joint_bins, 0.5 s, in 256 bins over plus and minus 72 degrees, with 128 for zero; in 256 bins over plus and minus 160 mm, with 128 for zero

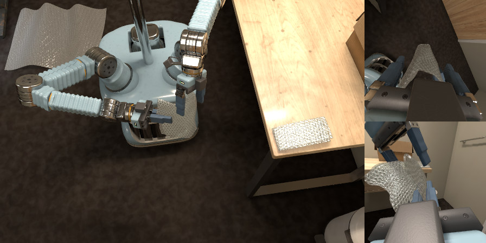R joints 46 47 91 123 -51 -11 -23, 467 71 883, 34 93 14, 90 -36 25, 9. L joints 24 -5 51 90 -19 73 67, 448 147 920, 47 -13 -87, 57 -71 41, 92. Torso joints 242. Camera 950 89 1930, -40 2 -91, 14 99 -4

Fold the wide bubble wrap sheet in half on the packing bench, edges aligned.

128 128 128 128 128 128 128 15 127 134 130 133 121 122 140 130 128
